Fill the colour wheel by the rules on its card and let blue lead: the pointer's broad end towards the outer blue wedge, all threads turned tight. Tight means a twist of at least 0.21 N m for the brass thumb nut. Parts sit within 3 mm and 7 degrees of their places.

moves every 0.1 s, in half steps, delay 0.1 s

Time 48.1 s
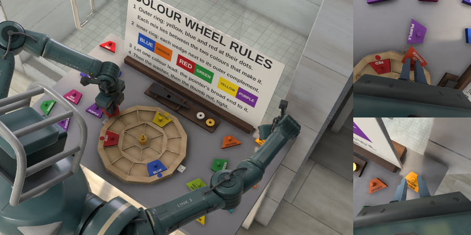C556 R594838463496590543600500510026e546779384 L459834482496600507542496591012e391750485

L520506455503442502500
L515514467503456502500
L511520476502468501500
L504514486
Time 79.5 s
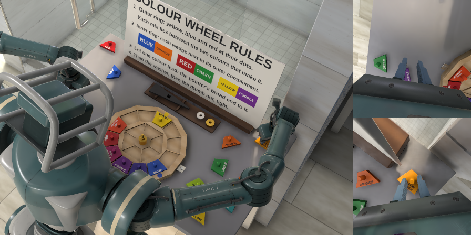C556 R594846462493597522596500527026e565775385 L426836496500600501591501458027e353764496

hold
R500504500500500500481
hold
hold
hold
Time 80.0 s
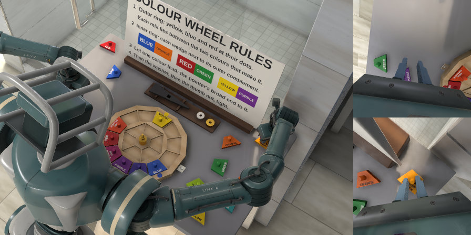C556 R593846462493597522596500527015e565775385 L426836496500600501591501458027e353764496

hold
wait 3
R497480498
R487460494
R454452482
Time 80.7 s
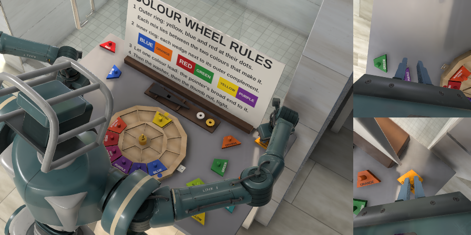C556 R593845462493597522596500527011e565774384 L426836496499600501591501458027e353764496

R419460471
R394468471
R381474481499498502500
R372478495499486502500
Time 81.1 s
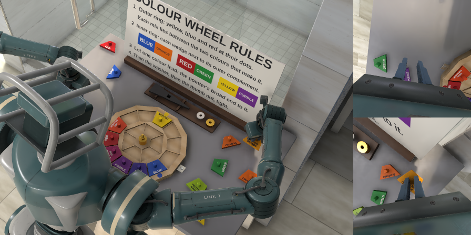C556 R578836457494597523596500527011e566769373 L426836496500600501591501458027e353764496

R375482504499470502500e497482508
R385484511499450502500
R401488516499438502500
R417492517499434502500
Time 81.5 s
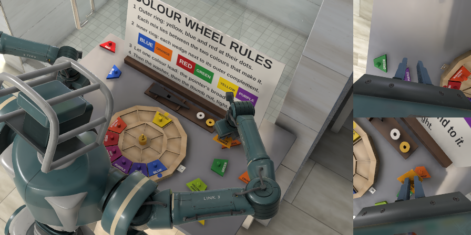C556 R552832458489597520588500547011e566765373 L426836496499600501591501458027e353765496

R427496517497432501500
R436496518497432501500
R443496518497432501500
R449496516500432500500
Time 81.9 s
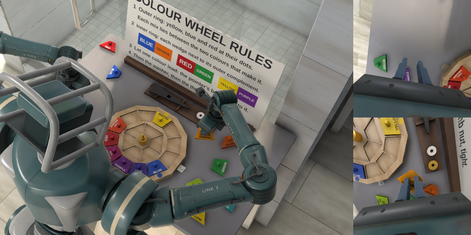C556 R536830461480597511555502583011e564765384 L426836496500600501591501458027e353765496

R449496516500432500500
R451498516498434499500e481498554
R453498517498434499500e477494557
R457500517498432499500
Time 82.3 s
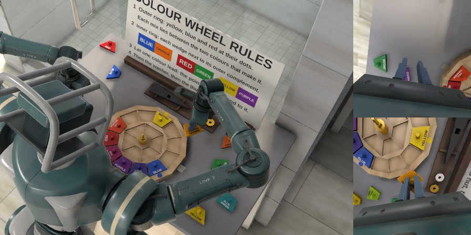C556 R525830465478598499508502600011e561765395 L426836496500600501591501458027e353764496

R458500516500432500500
R460500517500432500500
R463500516498432499500
R463500516499432497500
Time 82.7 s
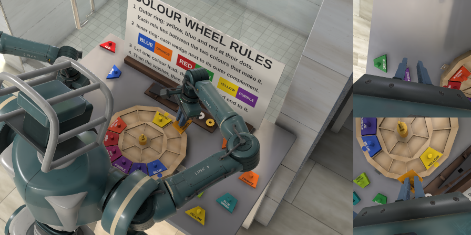C556 R516830468481598489459503591011e555766407 L426836496499600501591501458027e353764496

R463502516501432498500
R466502516501432498500
R467502517500432500500
R467504517500432500500
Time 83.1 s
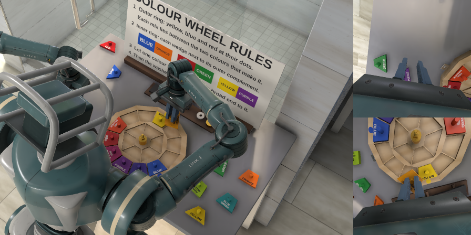C556 R508830472490598481420504560011e548766417 L426836496499600501591501458027e353764496

R467504517499432497500
R467504517501434498500
R469504518501432498500
R469506518501432498500
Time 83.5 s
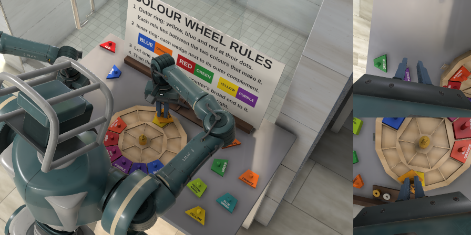C556 R501831476502598479401504513011e541767425 L426836496500600501591501458027e353764496

R469508518501432498500
R469510518500432500500
R470510516500434500500
R471514515501438498500
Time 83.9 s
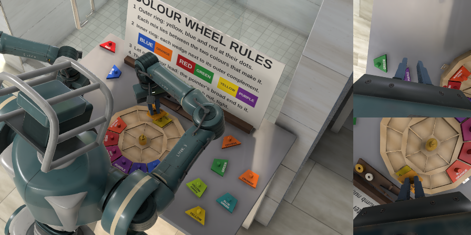C556 R495832479512598483407505463011e534768430 L426836496500600501591501458027e353764496

R472518513501442498500
R479522510502454501500
R487524506502470501500
R493516503500484500500
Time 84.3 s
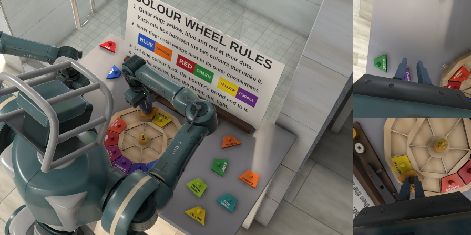C556 R489836482518598491430506429011e529769433 L426836496500600501591501458027e353764496

hold
hold
hold
R501508498502498501500
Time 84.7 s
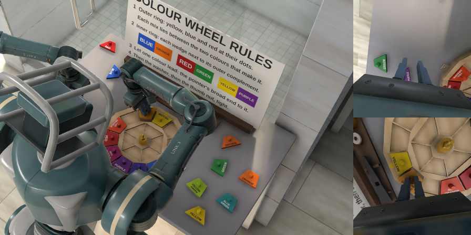C556 R488838483519598492435506424011e529770434 L426836496500600501591501458027e353764496

R501514498502494501500
R501514498
R499510497
R500506493
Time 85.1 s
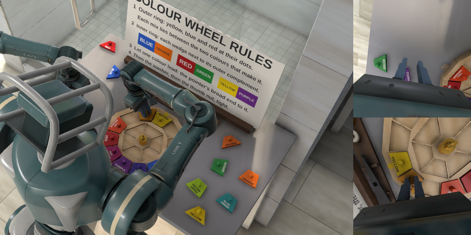C556 R488840482518598493437506422011e529771434 L426836496500600501591501458027e353764496

R499504490497500501500
R500504493493500500500
R499504497489500502500
R499506497487500501500
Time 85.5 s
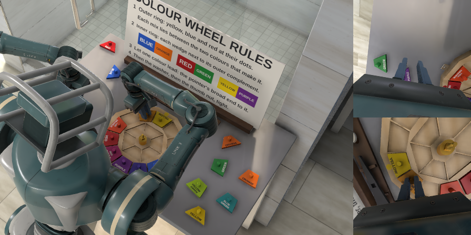C556 R488841481518598492437505422011e529771434 L426836496500600501591501458027e353764496

R500506500488500500500
R500506500493500500500
hold
hold
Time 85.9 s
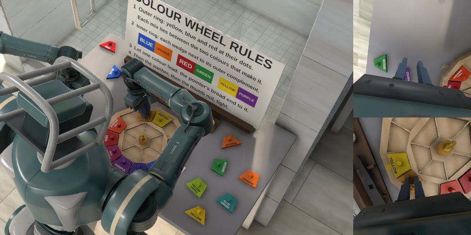C556 R488841482518597485437499422011e527773435 L426836496500600501591501458027e353764496

R500508500
hold
R500510500
hold
hold
R500500500
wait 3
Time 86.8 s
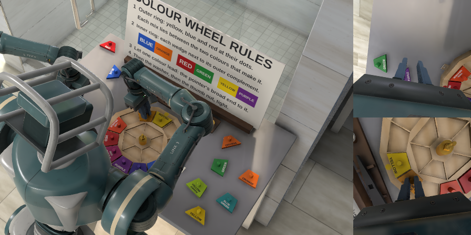C556 R488841482517597485437499422011e527773435 L426836496500600501591501458027e353764496

R502500501500500500515
hold
hold
hold
R501496498
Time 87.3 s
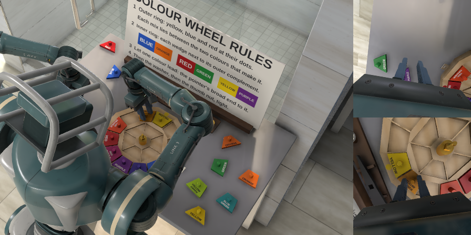C556 R488841482517597485438499422026e527773435 L426836496500600501591501458027e353764496

R508482491
R525468480502502504500
R550464464504502505500
R572468449506504506500
